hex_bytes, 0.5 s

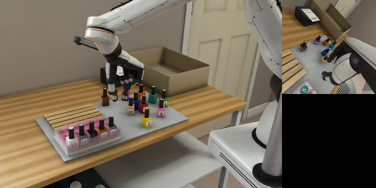R -58 467 987, -2 100 -2, 56 2 83, 23, tips 21 36 176, 21 98 178, 9 62 105, -14 57 94, -30 55 84. Camera 593, 2 43 90, 100 -4 0

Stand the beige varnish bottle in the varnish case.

7FBB078447F7804A6BD58800800800800800800800800800800800800800800800
